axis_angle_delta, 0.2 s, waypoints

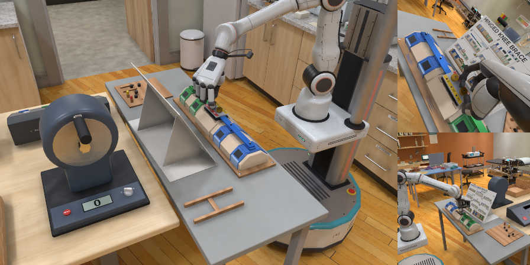R 556 -55 94, 0 0 -100, 84 54 0, 1, tips 10 50 154, 38 80 156, 9 63 99, -14 59 88, -30 58 79. Base. Camera 1108 1013 825, -34 -73 -59, -91 41 2

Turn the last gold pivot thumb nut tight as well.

position: 0.0 0.0 0.0; gripper: 0.0; thumb: 0.5 0.4 -0.1; index: -0.2 -0.5 -0.1; middle: 0.0 0.0 0.0; ring: 0.0 0.0 0.0; little: 0.0 0.0 0.0
base: 0.0 0.0 0.0
